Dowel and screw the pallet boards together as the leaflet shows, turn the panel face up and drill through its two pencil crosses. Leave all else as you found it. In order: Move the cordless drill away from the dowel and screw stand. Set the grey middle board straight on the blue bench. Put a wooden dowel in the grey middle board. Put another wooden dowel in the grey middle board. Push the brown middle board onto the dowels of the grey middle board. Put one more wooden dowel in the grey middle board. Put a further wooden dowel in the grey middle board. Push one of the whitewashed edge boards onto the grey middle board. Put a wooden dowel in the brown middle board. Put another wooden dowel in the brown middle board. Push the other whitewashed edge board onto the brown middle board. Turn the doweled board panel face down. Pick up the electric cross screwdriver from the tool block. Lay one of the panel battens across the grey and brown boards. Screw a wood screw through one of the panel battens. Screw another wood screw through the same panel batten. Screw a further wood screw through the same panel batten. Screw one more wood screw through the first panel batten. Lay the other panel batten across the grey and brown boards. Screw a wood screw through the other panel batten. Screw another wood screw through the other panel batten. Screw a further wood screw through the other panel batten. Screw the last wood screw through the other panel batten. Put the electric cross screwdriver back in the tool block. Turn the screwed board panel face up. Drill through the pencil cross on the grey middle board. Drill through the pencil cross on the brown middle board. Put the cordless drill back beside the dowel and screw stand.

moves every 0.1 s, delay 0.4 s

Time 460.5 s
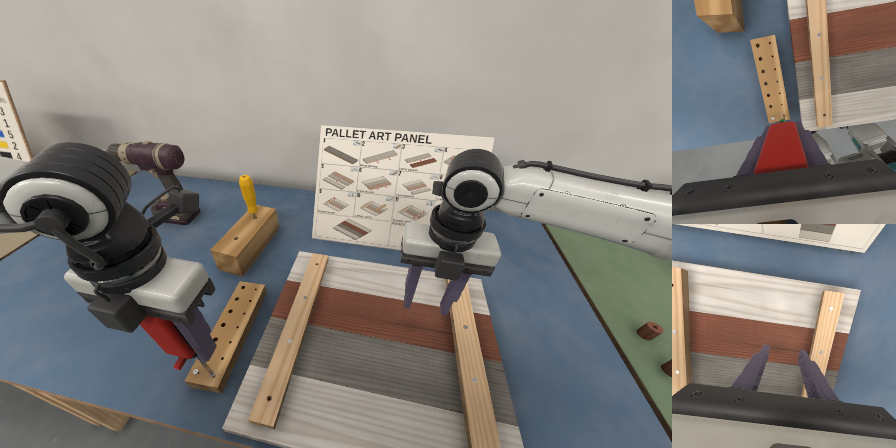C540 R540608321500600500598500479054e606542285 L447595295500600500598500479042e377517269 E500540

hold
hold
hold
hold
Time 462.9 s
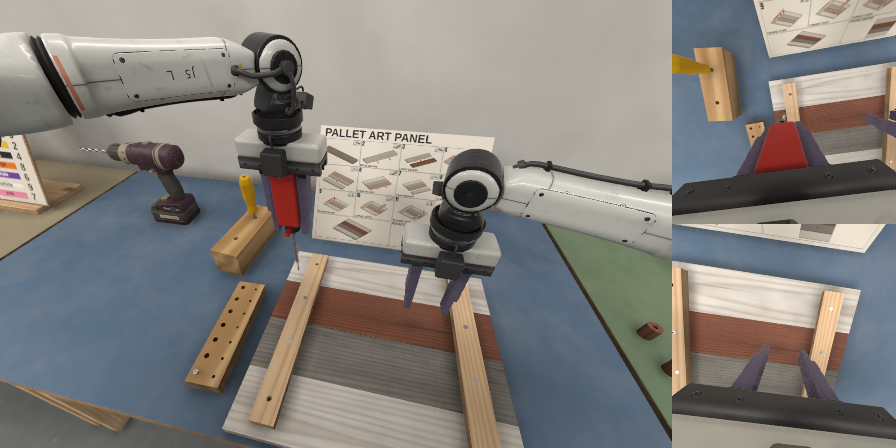C540 R540608321500600500598500479054e606542285 L479581347500600499598500479042e422512296 E500540

L499499501
hold
hold
L503505499500499500500
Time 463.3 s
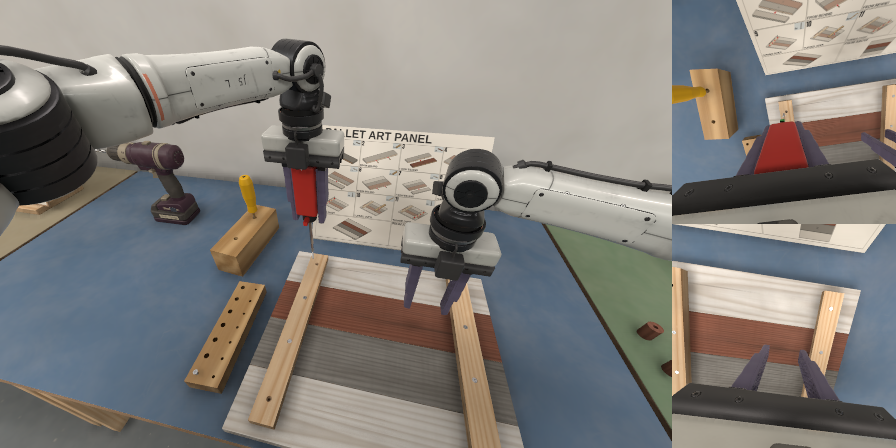C540 R540608321500600500598500479054e606542285 L485584357500600499598500479042e437517299 E500540

L506512498
L505514498
L502512499
L500510499
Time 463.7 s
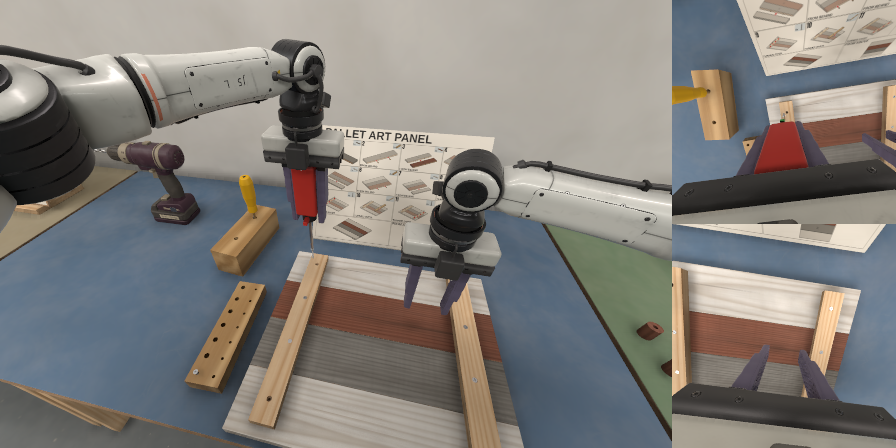C540 R540608321500600500598500479054e606542285 L485584357500600500598500479042e437517299 E500540

L499514499
L498516500
L495517500
L499509501
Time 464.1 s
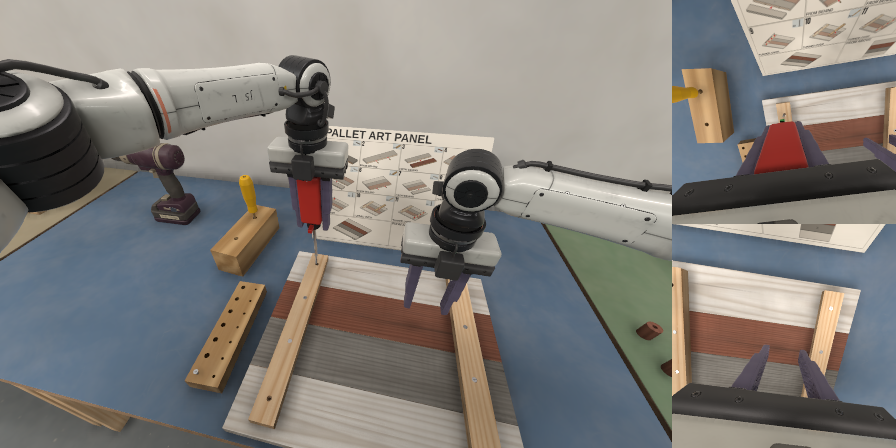C540 R540608321500600500598500479054e606543285 L487588357500600501598500480042e437519300 E500540

L498506500
hold
hold
L499505500
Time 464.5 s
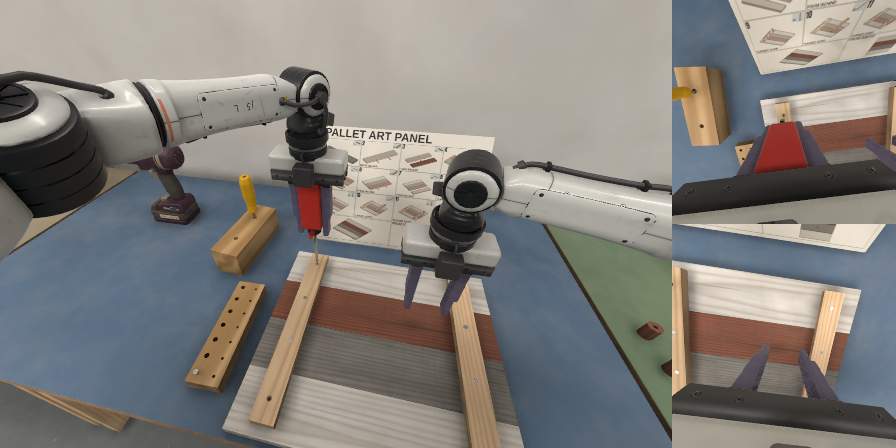C540 R540608321500600500598500479054e606543285 L487592356501600500598499480042e437521300 E500540

L499505500
hold
hold
hold
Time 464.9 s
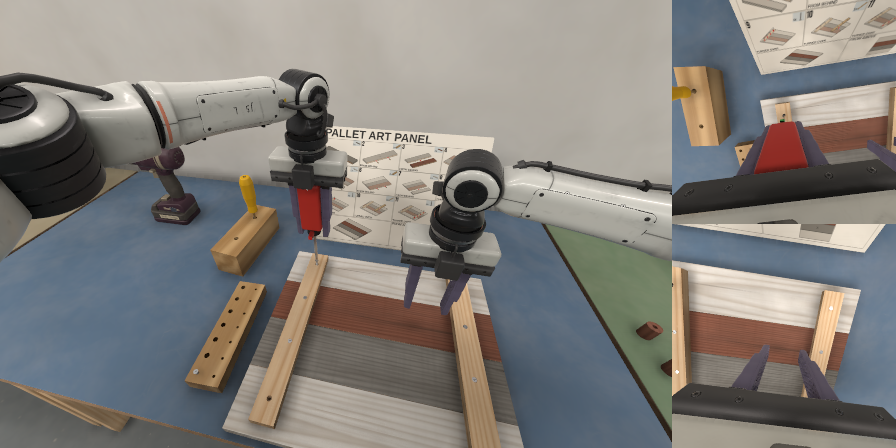C540 R540608321500600500598500479054e606542285 L487592356501600500598499480042e436521300 E500540

hold
hold
hold
L499504501500500500500
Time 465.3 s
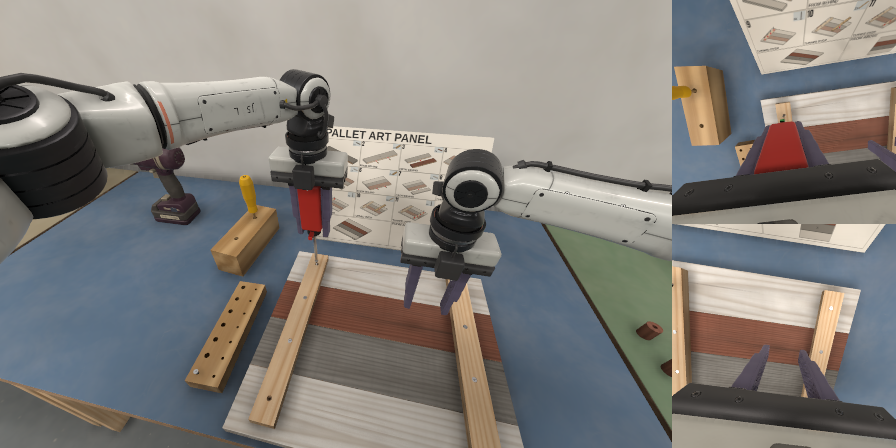C540 R540608321500600500598500479054e606543285 L487593356500600500598500480042e437521301 E500540

hold
hold
hold
hold
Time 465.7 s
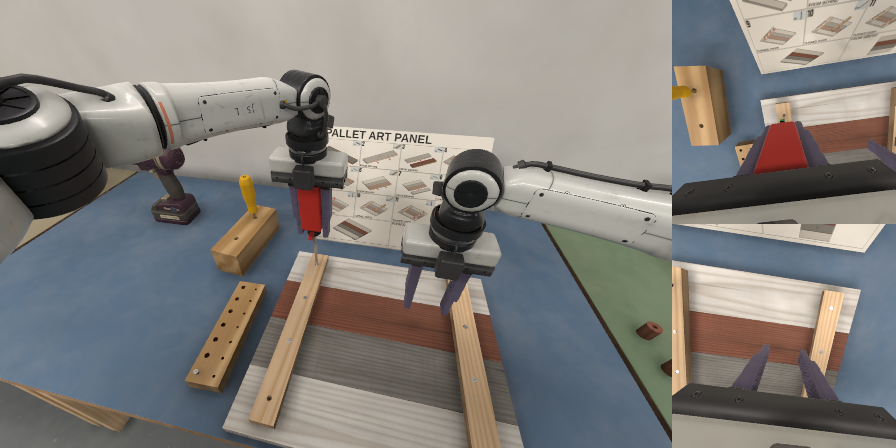C540 R540608321500600500598500479054e606543285 L487593356500600500598500480042e437521301 E500540

hold
L499506501
L500509501
L500512501
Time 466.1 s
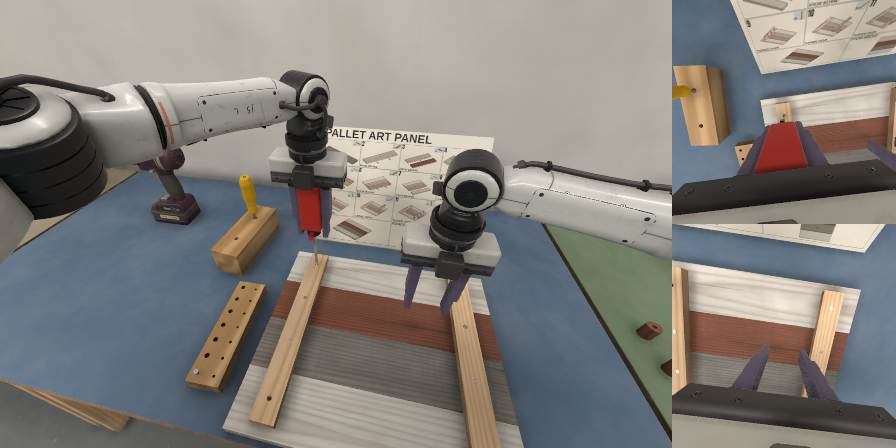C540 R540608321500600500598500479054e606542285 L487593356501600500598499481042e437521301 E500540

L499514501
L499516501
hold
L499517501
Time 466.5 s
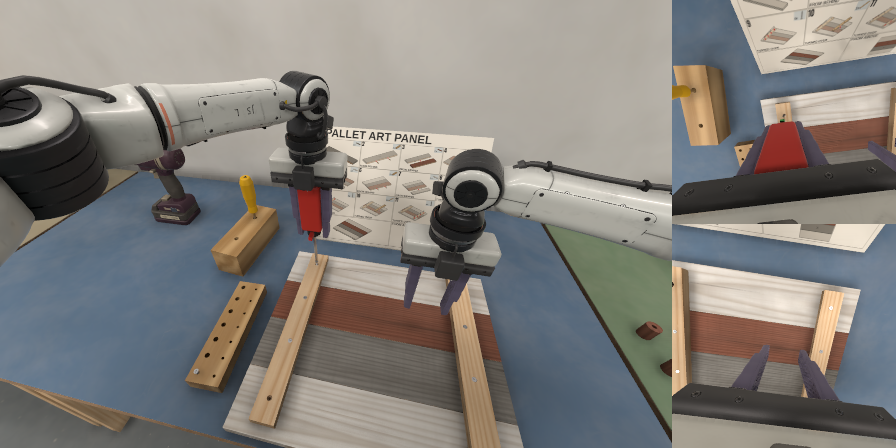C540 R540608322500600500598500479054e606543286 L487593357501600500598499481042e437522301 E500540

hold
L499517501
L499517501
L499518501
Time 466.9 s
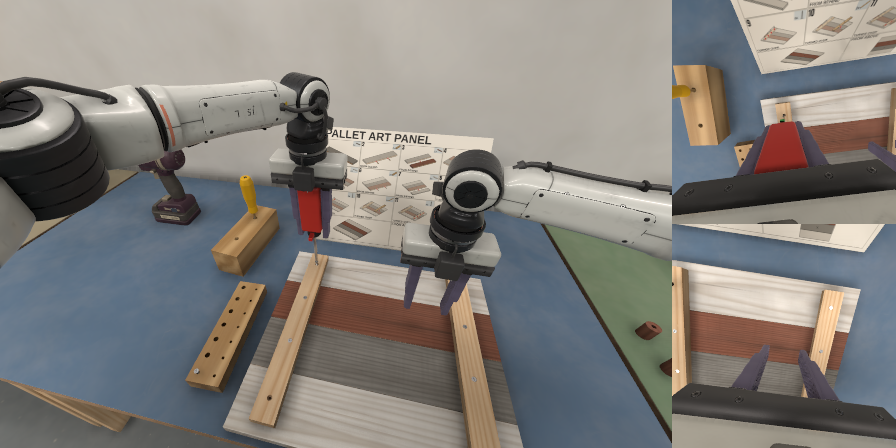C540 R540608322500600500598500479054e606543286 L487593357501600500598500481042e437522301 E500540

hold
hold
hold
hold
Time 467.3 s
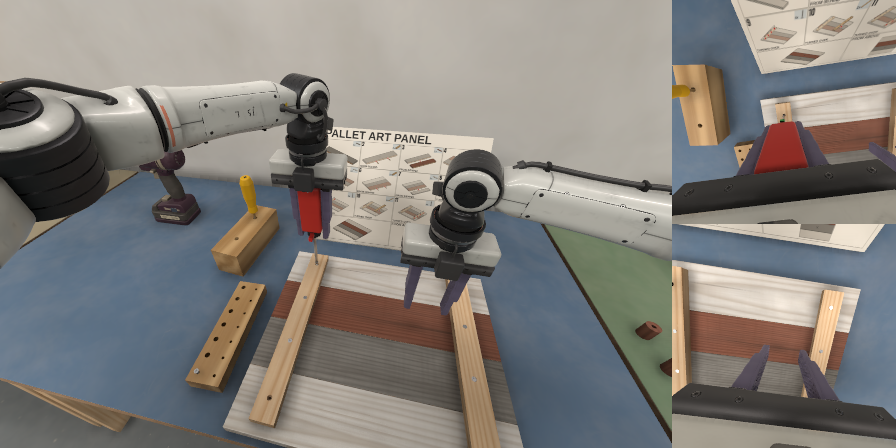C540 R540608322500600500598500479054e606543286 L487594357501600500598500481042e437522301 E500540

L499517501
hold
L499517501
hold
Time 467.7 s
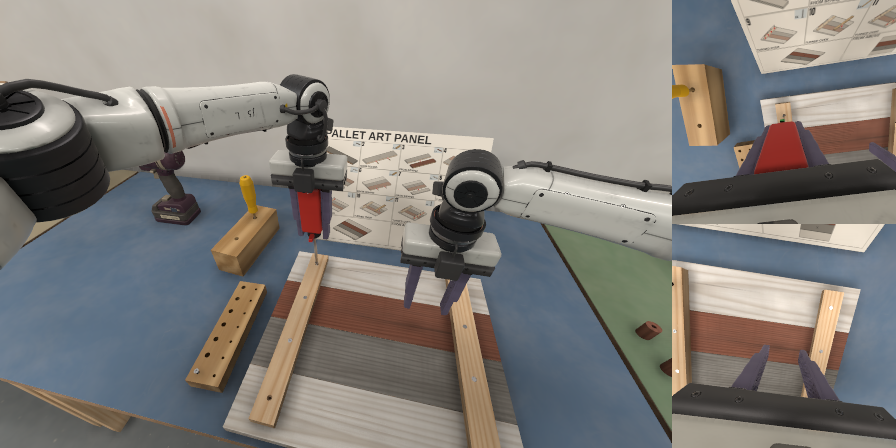C540 R540608322500600500598500479054e606543286 L487594357501600500598500481042e437522301 E500540

hold
L499517501
hold
L499517501
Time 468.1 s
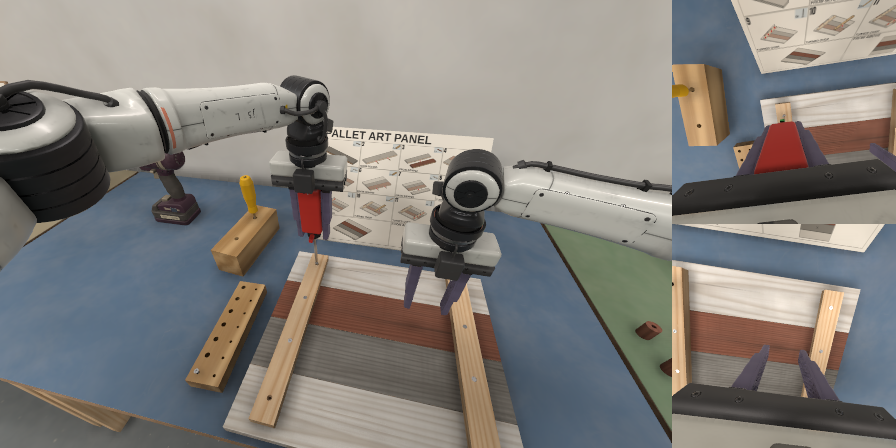C540 R540608322500600500598500479054e606543286 L487594357501600500598500481042e437522301 E500540

L499517501
L499517501
L499517501
L499518501
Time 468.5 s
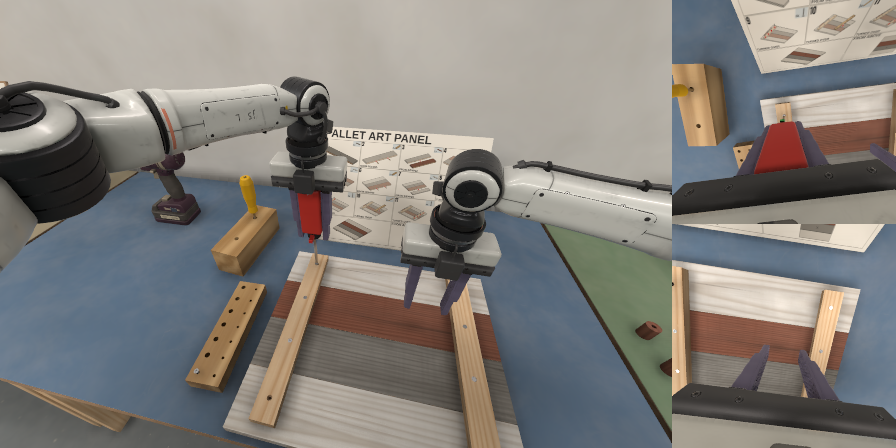C540 R540608322500600500598500479054e606543286 L487595357501600500598499481042e437523301 E500540

hold
hold
L499518501
hold
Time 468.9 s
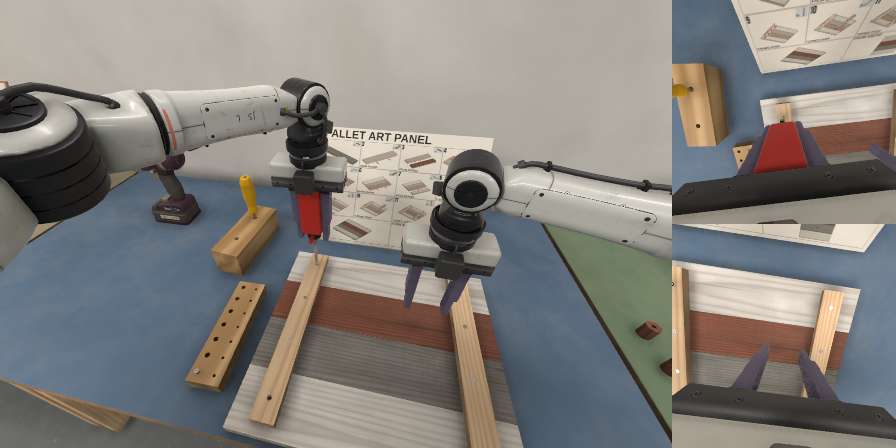C540 R540608322500600500598500479054e606543286 L487595357501600500598499482042e437523301 E500540

hold
L499518501
hold
hold
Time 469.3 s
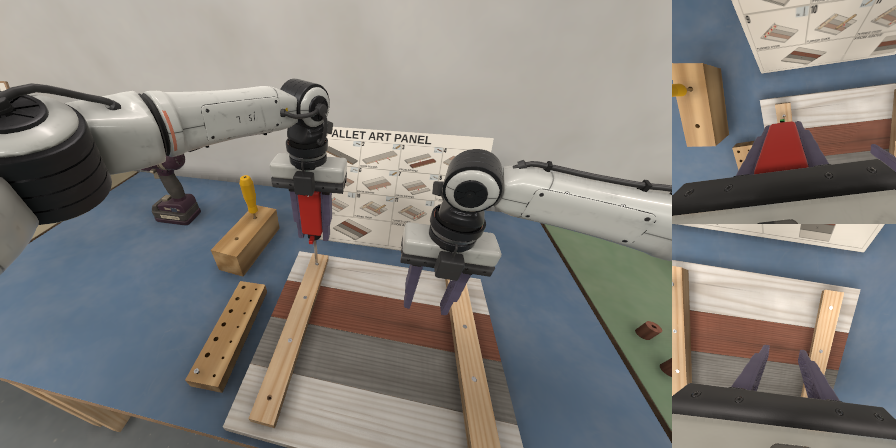C540 R540608322500600500598500479054e606543286 L487595357501600500598499482042e437523301 E500540

hold
L500511501
L499504500
L496492496
L490482490
L478478476
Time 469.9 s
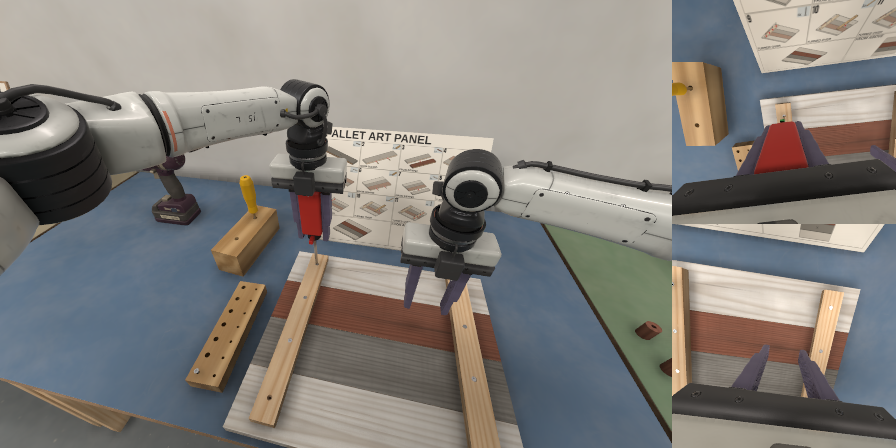C540 R540608322500600500598500479054e606543286 L487596357501600500599499483042e437523301 E500540

L471483465499501500500
L467490460499501500500
L466493459
L466495459
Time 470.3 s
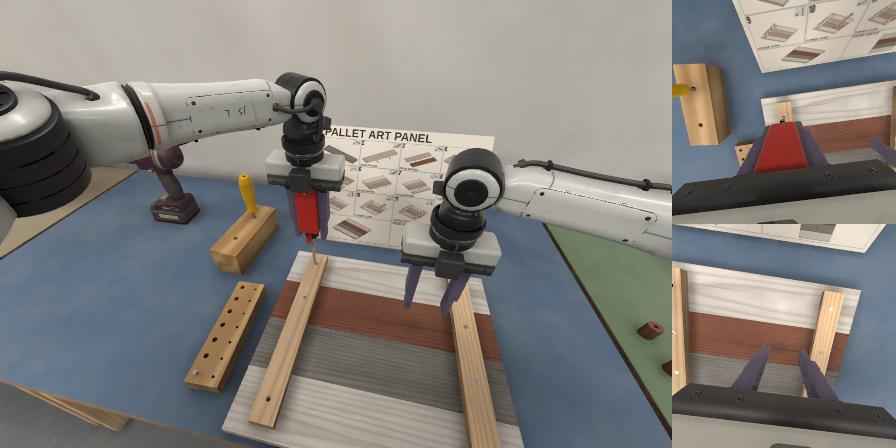C540 R540608321500600500598500479054e606542285 L486593355501600501598499480042e432520299 E500540

L466496459499501501500
L466496459
L466496459e461497471
L466498460e463499469
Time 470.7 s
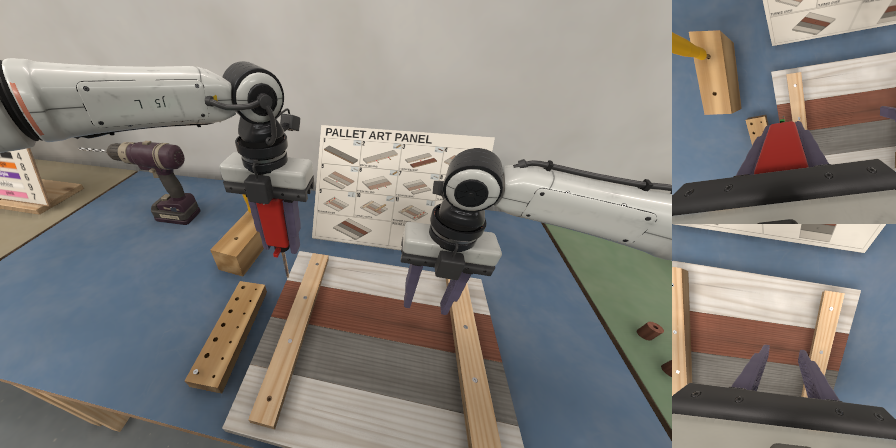C540 R540608321500600500598500479054e606542285 L471587338500600501598500479042e410514293 E500540

L468499462499501500500e466503469
L471503465e471507471
L474507469e475509473
L477509473
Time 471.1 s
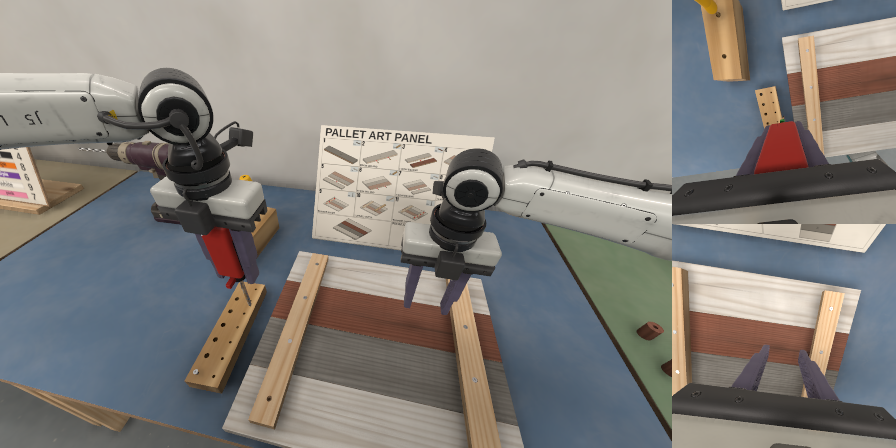C540 R540608321500600500598500479054e606542285 L456586320500600501598501478042e391512281 E500540

L480510477
L487510484
L494508492
L498504498
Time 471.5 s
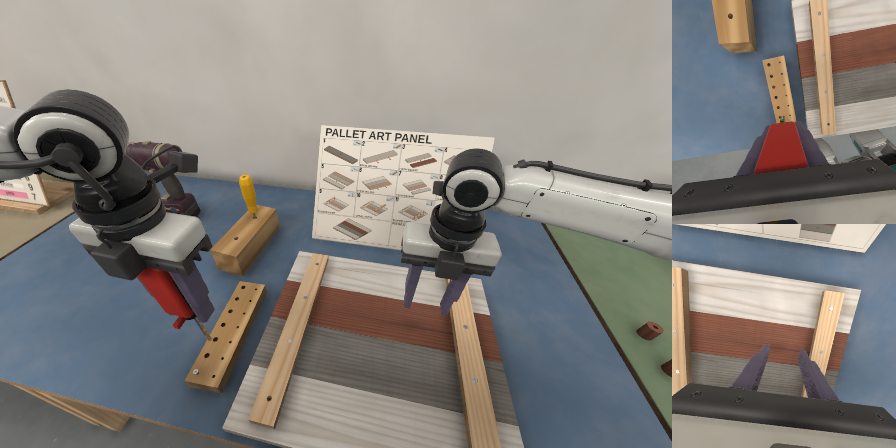C540 R540608321500600500598500479054e606542285 L443588304500600501597500477042e377515268 E500540

hold
hold
hold
hold
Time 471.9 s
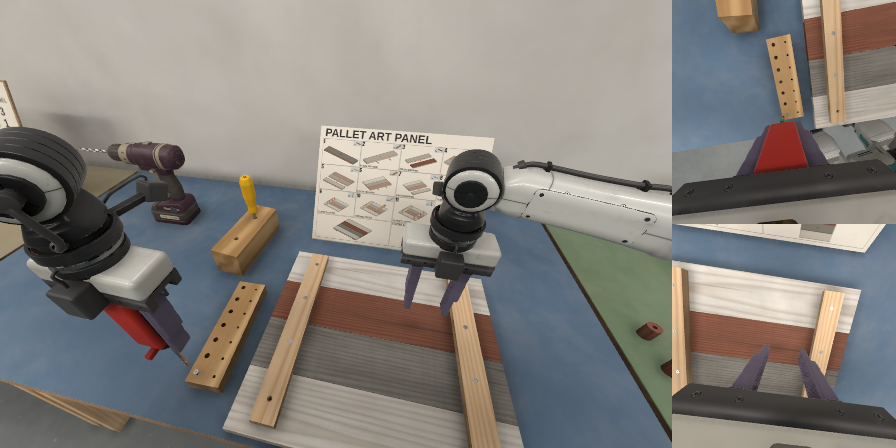C540 R540608321500600500598500479054e606543285 L437593297500600500597500477042e372519261 E500540

L505501498500499500500
L509503497500498500500
L507504498
L503504499
L500504500
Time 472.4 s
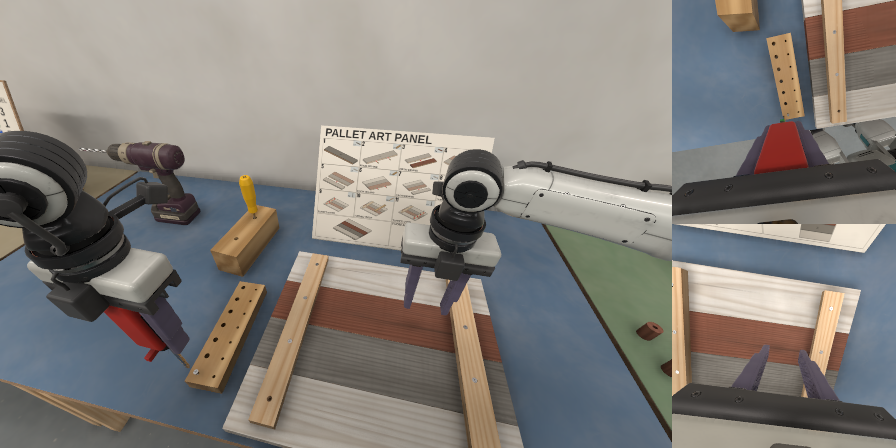C540 R540608321500600500598500479054e606542285 L437593297500600500597500478042e371520261 E500540

L499505500
hold
L499505499499500500500
hold
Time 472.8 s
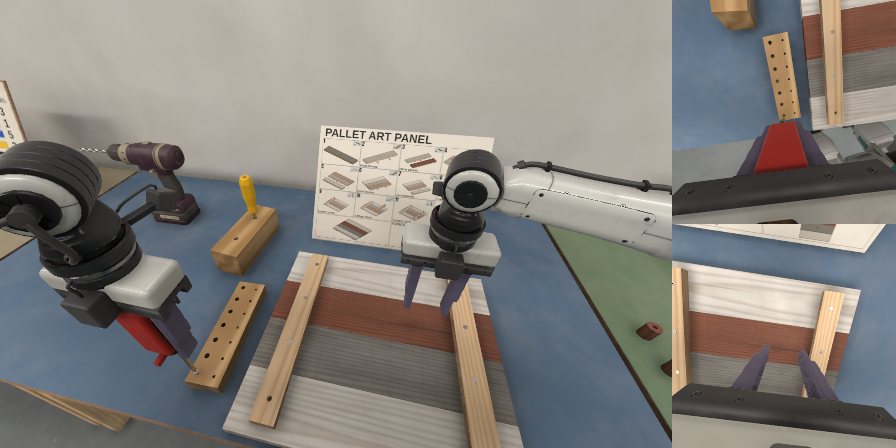C540 R540608321500600500598500479054e606542285 L439595296499600500598501479042e373519263 E500540

hold
hold
hold
hold
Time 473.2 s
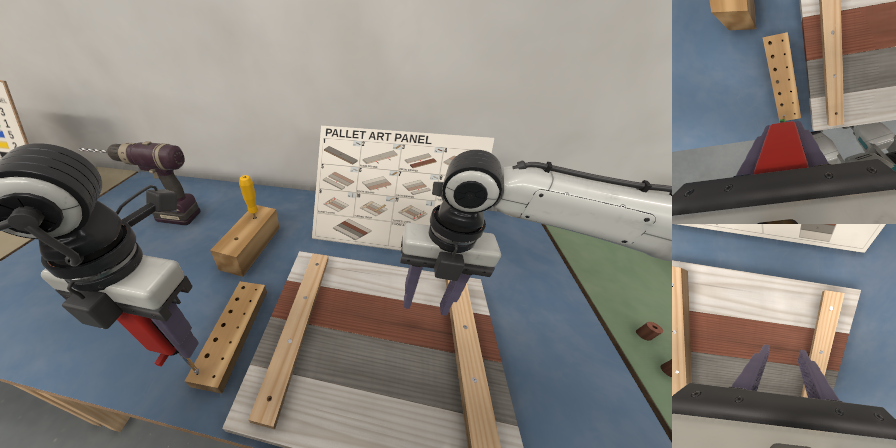C540 R540608321500600500598500479054e606543285 L439595297500600500598500479042e373520263 E500540

L499496499
L500489499
L502479500
L505473499
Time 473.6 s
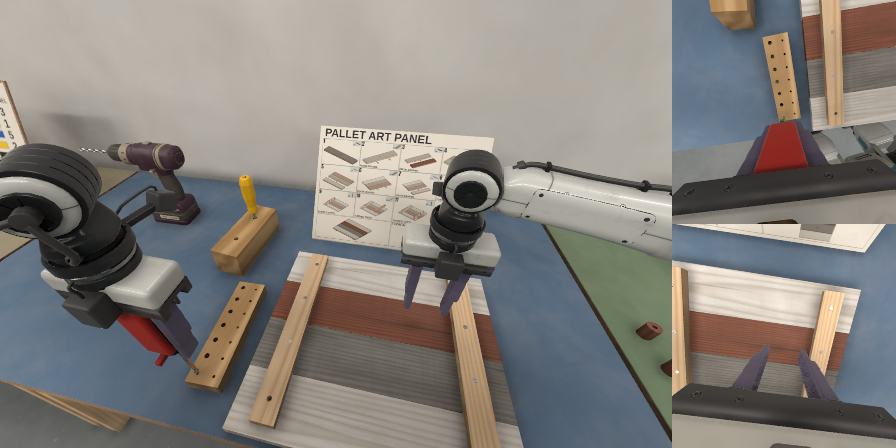C540 R540608321500600500598500479054e606543285 L439595297500600500598500479042e372520263 E500540

L515474495e509483506
L527478492e517479515
L536484490e523479521
L539491488e527481523
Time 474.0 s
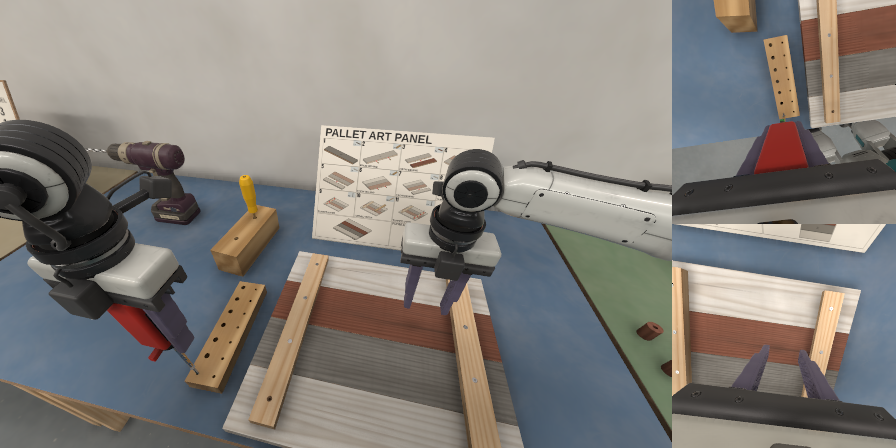C540 R540608321500600500598500479054e606543285 L440589296500600500598500479042e373518262 E500540

L537498488e527485523
L535503489e527489522
L531507490e526492519
L527508492
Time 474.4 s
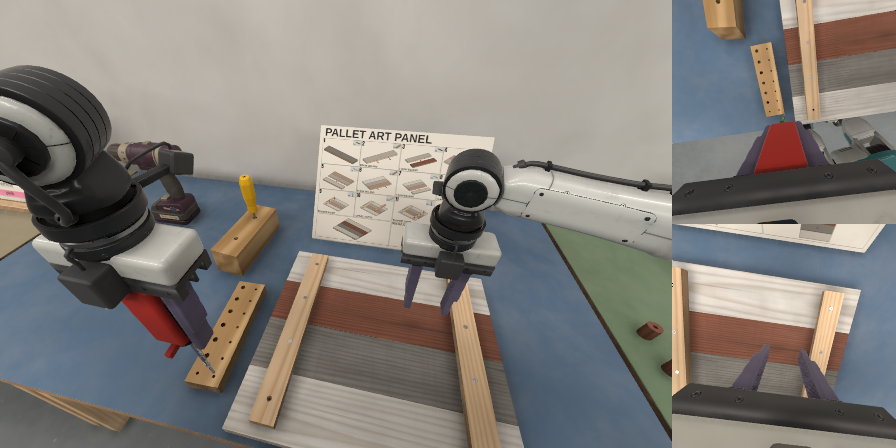C540 R540608321500600500598500479054e606542285 L450581293499600500598501479042e380510268 E500540

L516504496
L505501499
hold
hold
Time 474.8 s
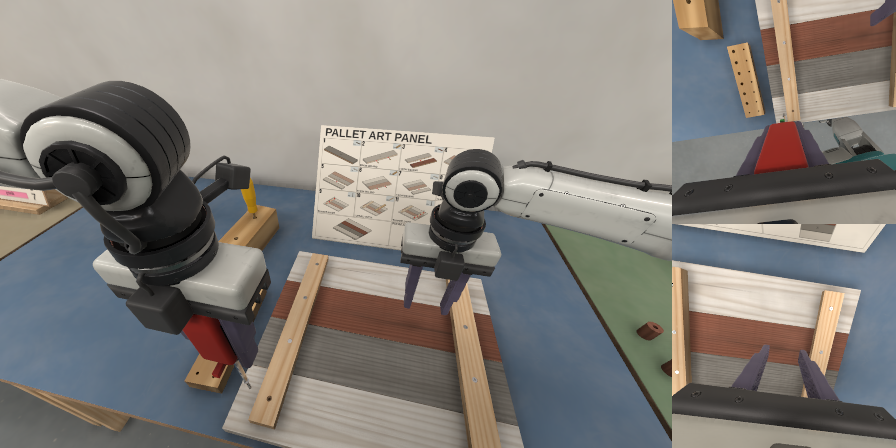C540 R540608321500600500598500479054e606542285 L467583288499600500598501479042e392504278 E500540

hold
L504505498
L508510497500499500500
L506512498
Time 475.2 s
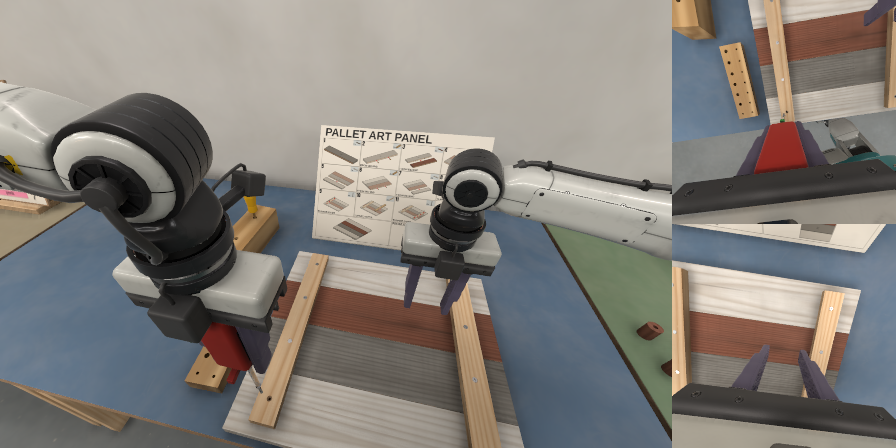C540 R540608321500600500598500479054e606542285 L470584287500600500598500479042e396504281 E500540

L502512499
L500511500
L500509500
L500506500
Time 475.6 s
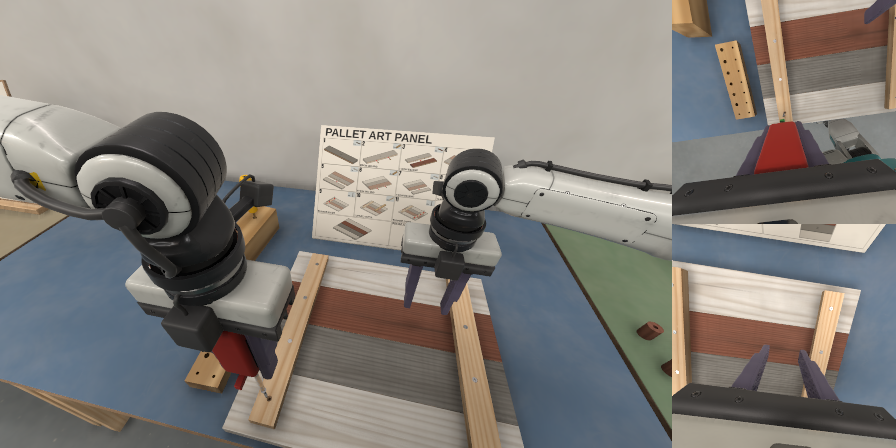C540 R540608321500600500598500479054e606542285 L472587286500600500598500480042e398504282 E500540

L500504500
L500503500
L500504500
L499505500
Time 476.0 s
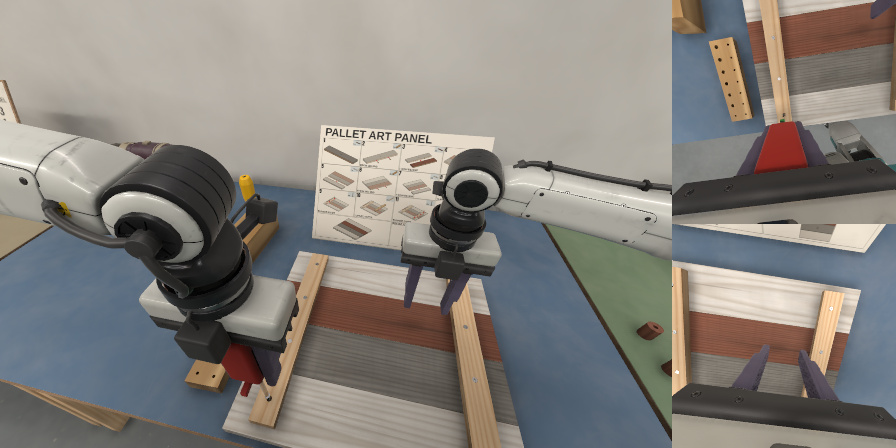C540 R540608321500600500598500479054e606542285 L472592286500600500598500480042e399506284 E500540

hold
hold
hold
hold
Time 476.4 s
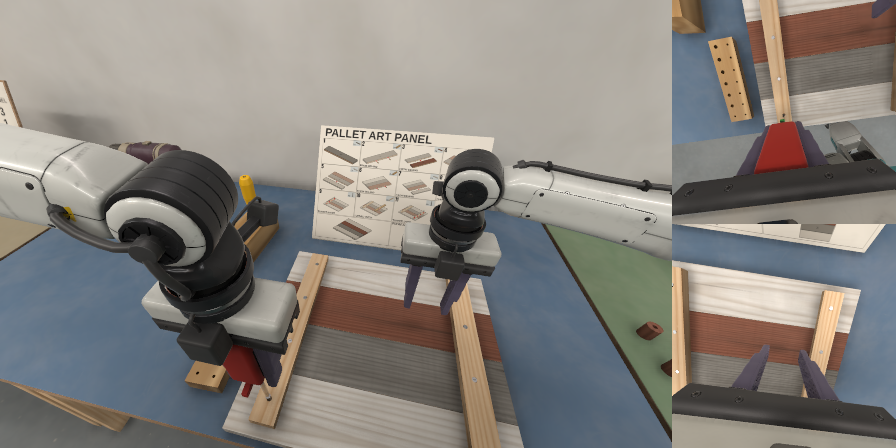C540 R540608321500600500598500479054e606542285 L472592287500600500598500480042e399507285 E500540

L499504500
hold
hold
hold
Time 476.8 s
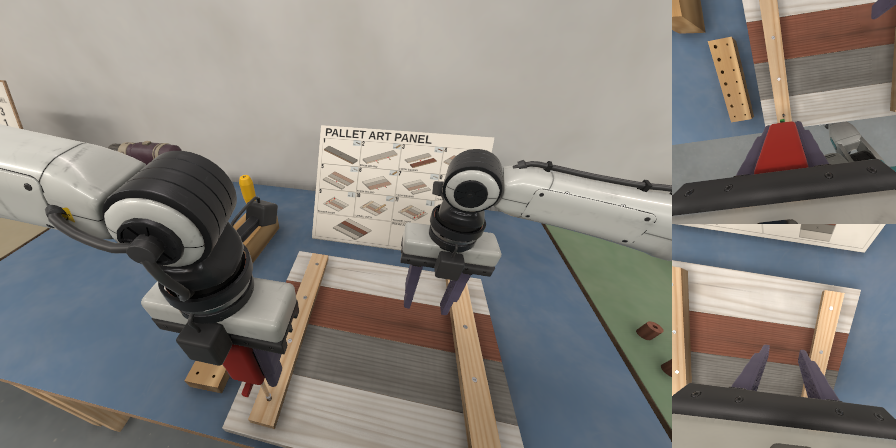C540 R540608321500600500598500479054e606543285 L472592287500600500598500480042e399507285 E500540

hold
hold
hold
hold
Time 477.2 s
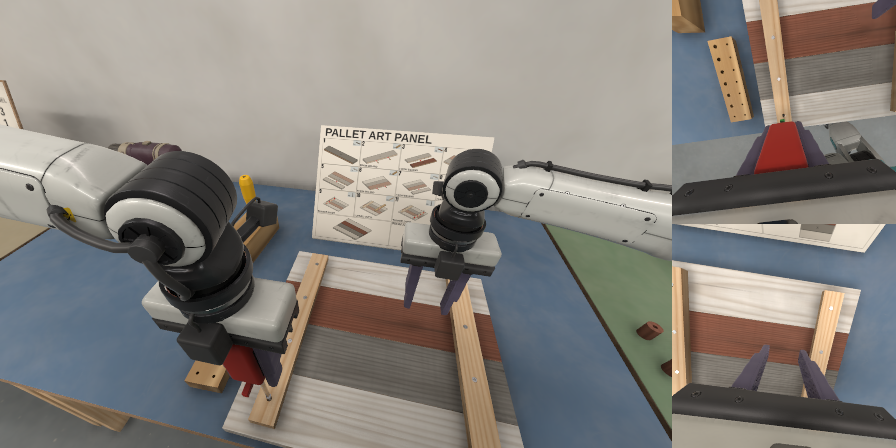C540 R540608321500600500598500479054e606542285 L472593287500600500598500480042e399507285 E500540

hold
hold
L499505500
L499508500
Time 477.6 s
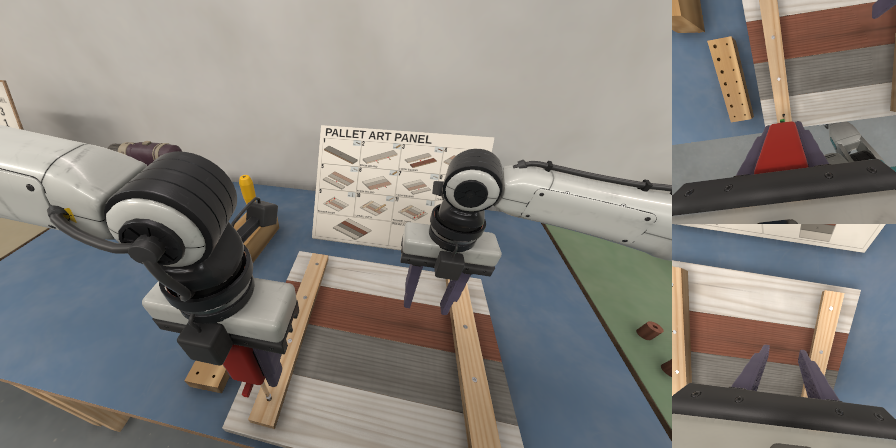C540 R540608321500600500598500479054e606542285 L472593287500600500598500480042e399507285 E500540

L499510500
L499512500
hold
hold
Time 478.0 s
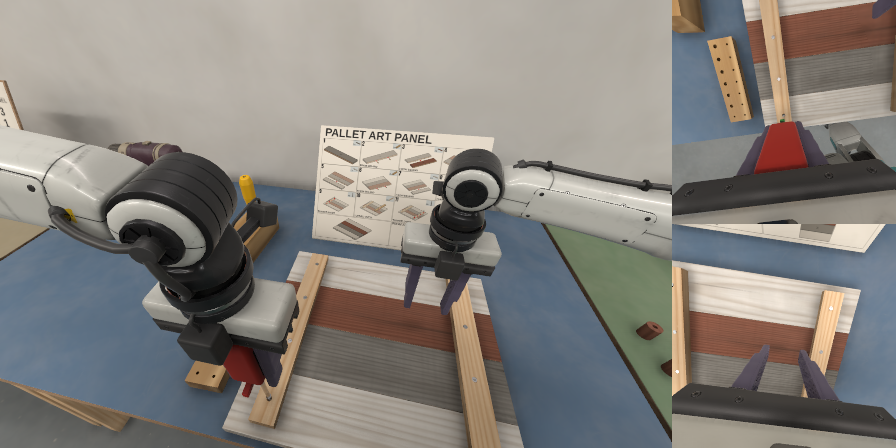C540 R540608321500600500598500479054e606542285 L472593287500600500598500480042e399507285 E500540

L498512500
hold
L499512500
L499512500500501500500
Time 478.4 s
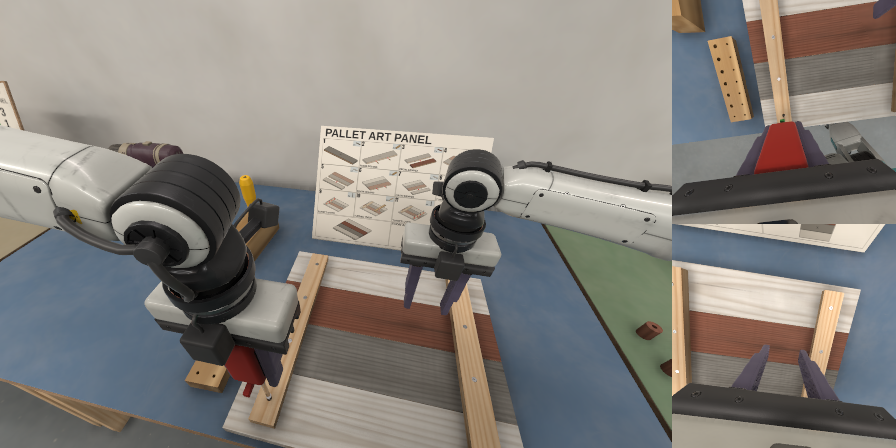C540 R540608321500600500598500479054e606543286 L472593287500600500598500481042e399507285 E500540

hold
L499512500
hold
hold
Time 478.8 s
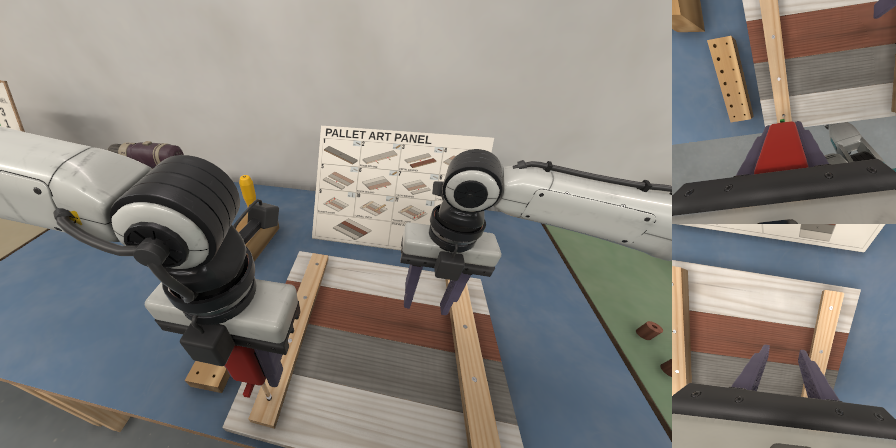C540 R540608321500600500598500479054e606543286 L472593287500600500598500481042e399508285 E500540

L499512500
hold
hold
L499512500
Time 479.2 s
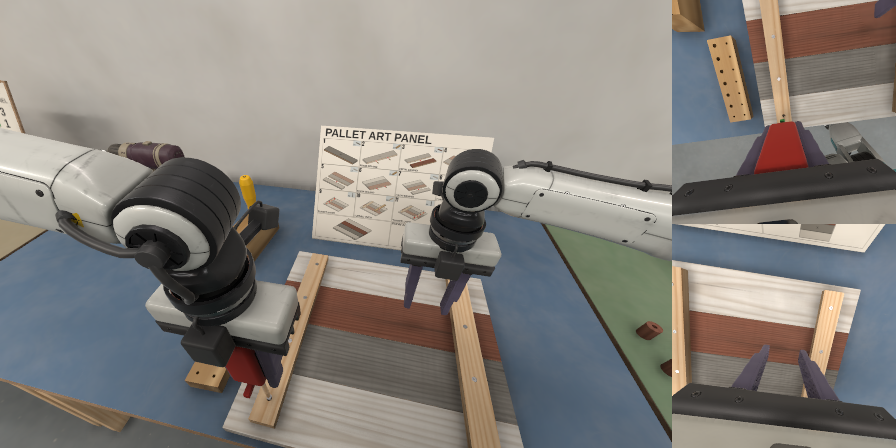C540 R540608321500600500598500479054e606543286 L472594287500600500598500481042e399508286 E500540

hold
L499512500
L499512500
L499513500
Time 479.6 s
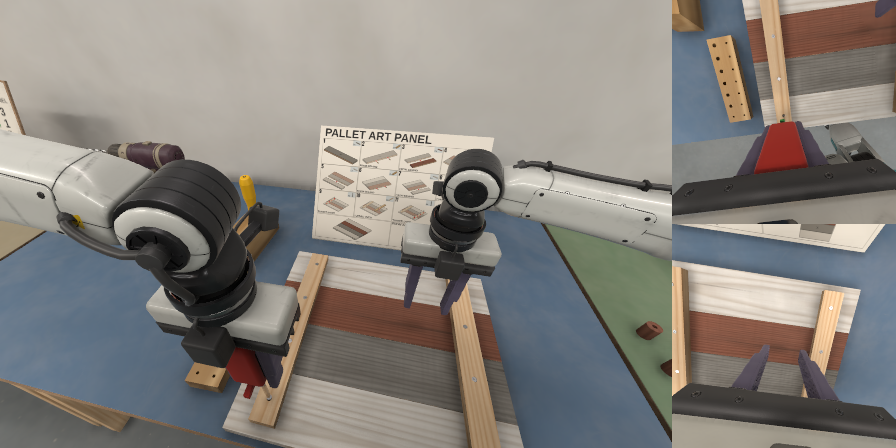C540 R540608321500600500598500479054e606543286 L472594287500600500598500481042e399508286 E500540

hold
hold
hold
L499513500
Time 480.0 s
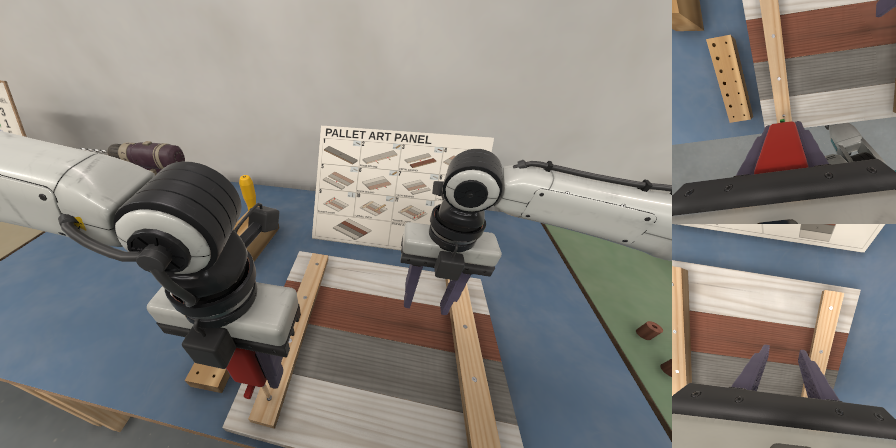C540 R540608321500600500598500479054e606542286 L472594287500600500598500481042e399508286 E500540

hold
hold
hold
hold
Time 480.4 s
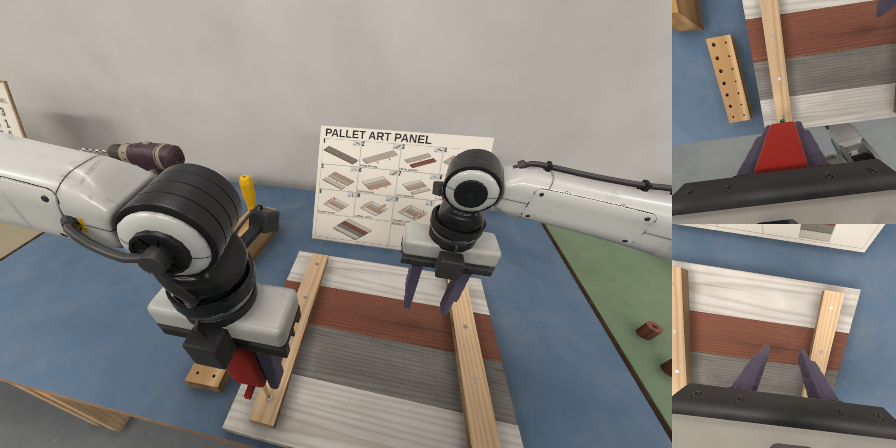C540 R540608321500600500598500479054e606543286 L472595287500600500598500481042e399508286 E500540

L499512500
hold
L499512500
hold
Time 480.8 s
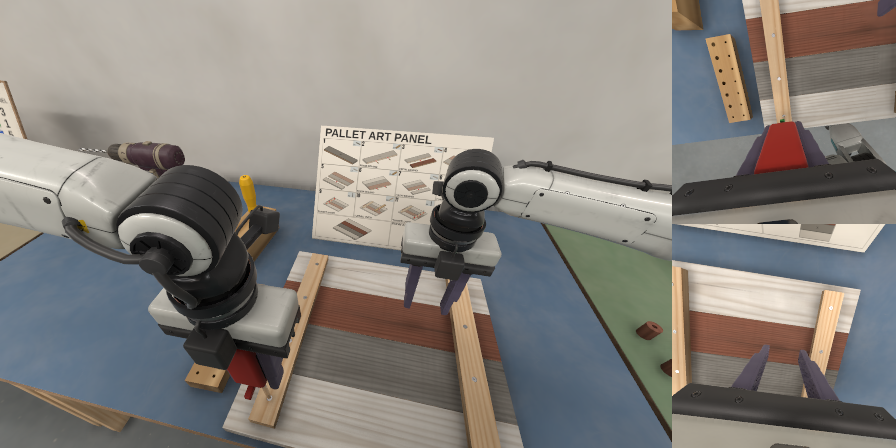C540 R540608321500600500598500479054e606543286 L472595287500600500598500481042e399508286 E500540

hold
L499506500
L498499501500502500500
L494491504500498500500
L490484508500493501500
L485484514500487501500
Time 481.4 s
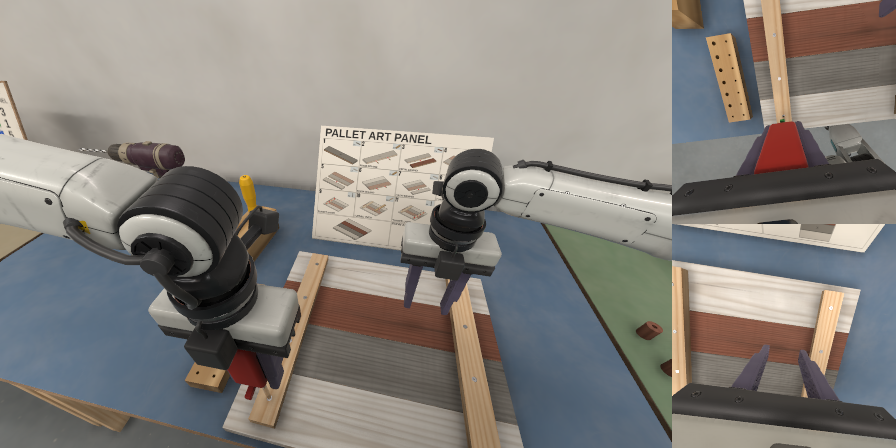C540 R540608321500600500598500479054e606543286 L472595287500600500598500482042e399509286 E500540

L482488518499484501500
L480491519499482501500
L480491520499482501500
L480490520499482501500
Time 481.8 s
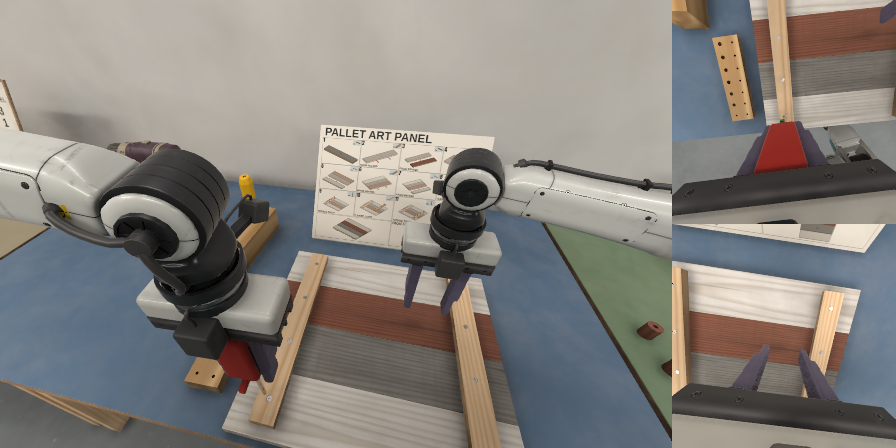C540 R540607321500600500598500479054e606542285 L470592288500600499599500486042e397508283 E500540

L479491521500482502500
L478491522500482502500e492497491
L477490522500483501500e493497491
L476490522500483501500
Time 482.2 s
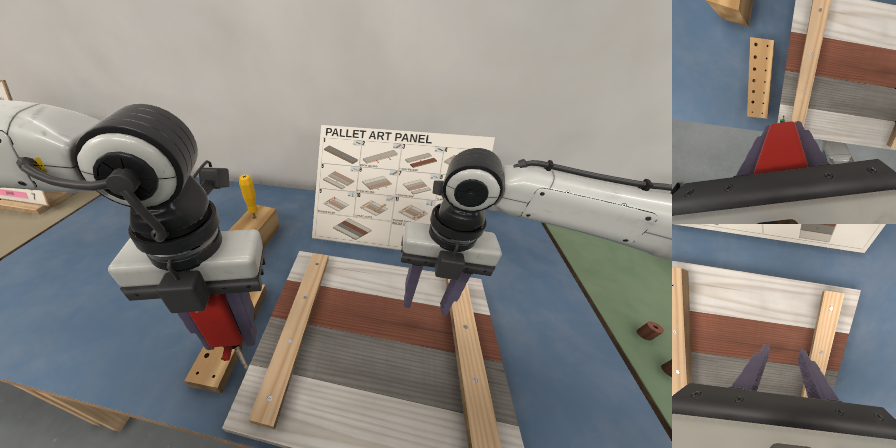C540 R540607321500600500598500479054e606542285 L461587296500600497599501513042e390508278 E500540

L475490523501482501500
L473490524501482502500
L473490524501482502500
L472490525501482501500
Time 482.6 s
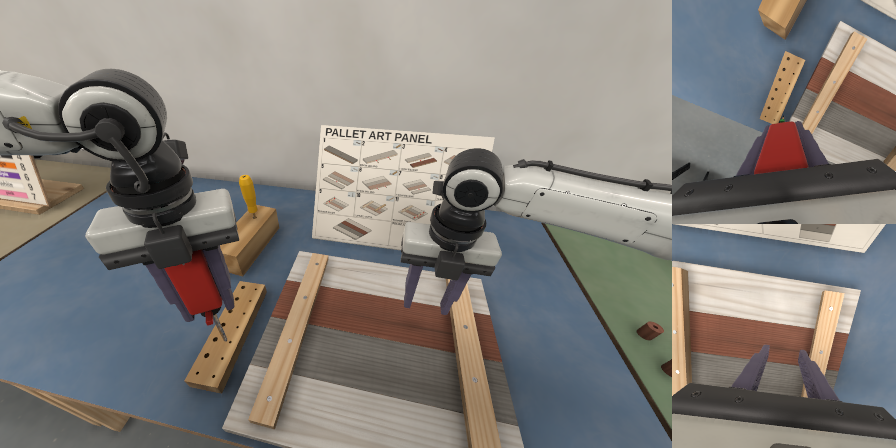C540 R540608321500600500598500479054e606542285 L452583306499600496592503539042e386508274 E500540

L470489525501483501500
L468489526501483501500
L466490527502482501500
L465490527502482500500
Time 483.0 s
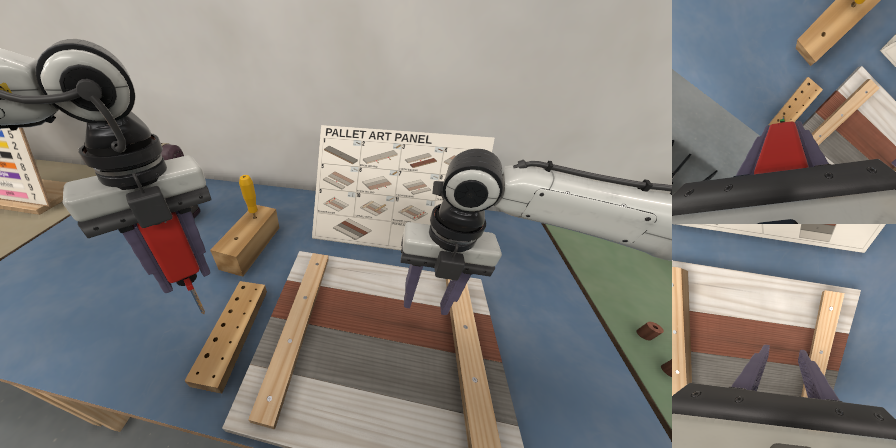C540 R540608321500600500598500479054e606542285 L440579317498600496578504563042e383508271 E500540

L464490527501482500500e502497501
L463490528501483501500
L462490529502483501500
L461491528502482501500
